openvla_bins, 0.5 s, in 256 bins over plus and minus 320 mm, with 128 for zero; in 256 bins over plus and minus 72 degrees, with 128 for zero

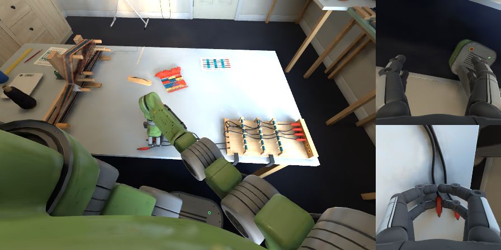R -155 87 789, -3 69 73, -13 72 -68, 0, tips 18 -8 130, 18 7 129, -18 12 132, -18 -11 131. L -469 237 614, 0 51 86, 99 -13 7, 126, tips 18 74 147, 18 -74 147, -18 -74 147, -18 74 147. Base. Camera 1470, 0 -51 -86

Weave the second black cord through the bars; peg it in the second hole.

134 119 113 136 140 143 0 128 128 128 128 129 128 128 129 128 128 128 129 128 128 128 128 128 128 255 128 128 128 128 128 128 128 128 128 128 128 128 128 128 128
